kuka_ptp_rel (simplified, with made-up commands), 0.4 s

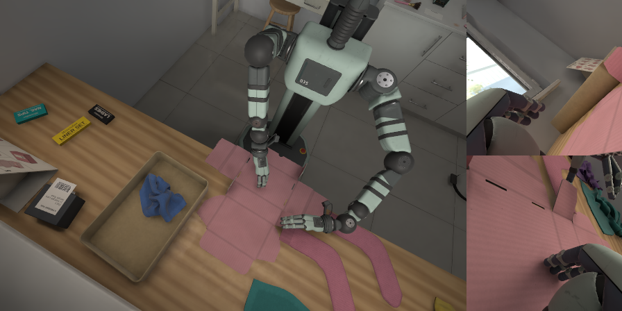R joints 123 -1 20 110 -3 17 -33, 482 -24 754, 0 0 -100, 76 65 0, 81, tips 14 -10 104, 18 89 104, 4 88 104, -11 90 102. L joints 69 44 80 63 -20 -41 -98, 628 147 808, 36 -66 -66, -31 58 -75, 81, tips 13 10 103, 18 -88 105, 3 -89 105, -11 -90 103. Torso joints 624. Base. Camera 915 -48 1664, -44 -11 -89, -45 88 11

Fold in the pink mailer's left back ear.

R: PTP_REL {A1 0.02, A2 -0.03, A3 -0.01, A4 -0.16, A5 0.11, A6 -0.36, A7 0.12}
R: SET_middle({middle_x -0.5, middle_y 1.1, middle_z 0.6})
L: PTP_REL {A1 2.87, A2 0.32, A3 -1.98, A4 2.45, A5 2.48, A6 2.46, A7 -0.06}
